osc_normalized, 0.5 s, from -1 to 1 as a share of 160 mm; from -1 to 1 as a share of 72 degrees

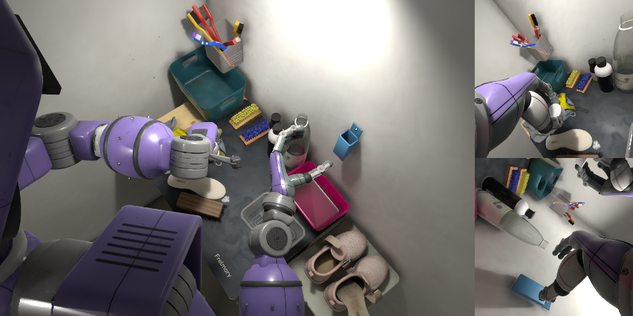R 420 -388 281, 70 -71 0, 71 70 0, 76, tips 15 2 125, 21 92 125, 4 92 125, -12 93 122. L 417 -160 208, 1 -1 -100, -98 -19 0, 23, tips 16 -28 124, 25 -65 125, 7 -66 125, -10 -43 56. Camera 58 -325 957, 42 12 -90, 17 -98 -5

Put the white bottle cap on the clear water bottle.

[0.165, 0.223, -0.310, 0.000, 0.000, 0.000, -0.58, 0.000, 0.000, 0.000, 0.000, 0.000, 0.000, 0.000, 0.000, 0.000, 0.000, 0.000, 0.000, 0.018, 0.148, 0.619, 0.001, -0.002, 0.360, 0.84, 0.000, 0.000, 0.000, 0.000, 0.000, 0.000, 0.000, 0.000, 0.000, 0.000, 0.000, 0.000]
